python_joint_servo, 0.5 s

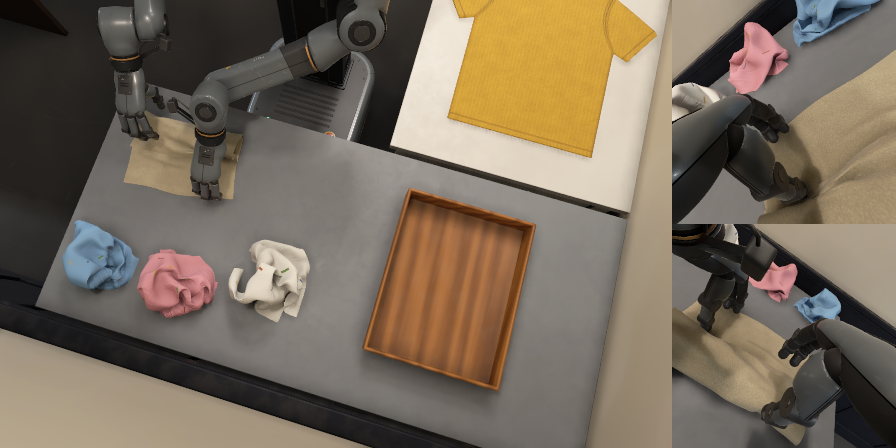R joints -17 25 -23 111 9 -43 23, 455 -203 70, 7 15 -99, 99 11 8, 62, tips 17 7 123, 27 86 125, 6 86 124, -16 86 121. L joints 28 7 -66 65 -8 -60 85, 535 -51 18, -2 -5 -100, -99 -12 2, 65, tips 17 -6 124, 27 -89 125, 6 -86 124, -16 -89 121. Torso joints 819. Base. Camera 783 347 1165, -19 -6 -98, -30 95 0
right.servo_j([-0.303, 0.430, -0.396, 1.933, 0.149, -0.750, 0.402])
right.gripper.move(0.062)
right.move_thumb(0.017, 0.007, 0.123)
right.move_index(0.027, 0.086, 0.125)
right.move_middle(0.006, 0.086, 0.124)
right.move_ring(-0.016, 0.086, 0.121)
left.servo_j([0.488, 0.123, -1.150, 1.141, -0.138, -1.052, 1.482])
left.gripper.move(0.065)
left.move_thumb(0.017, -0.006, 0.124)
left.move_index(0.027, -0.089, 0.125)
left.move_middle(0.006, -0.086, 0.124)
left.move_ring(-0.016, -0.089, 0.121)
torso.move(0.819)
base.move(0.000, 0.000, 0.000)

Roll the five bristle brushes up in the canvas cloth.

right.servo_j([-0.301, 0.429, -0.397, 1.929, 0.150, -0.749, 0.401])
right.gripper.move(0.063)
right.move_middle(0.006, 0.087, 0.125)
right.move_ring(-0.016, 0.087, 0.121)
left.servo_j([0.510, 0.126, -1.150, 1.126, -0.086, -1.041, 1.466])
left.gripper.move(0.094)
left.move_thumb(0.017, 0.005, 0.123)
left.move_index(0.028, -0.099, 0.125)
left.move_middle(0.006, -0.110, 0.124)
left.move_ring(-0.017, -0.099, 0.121)
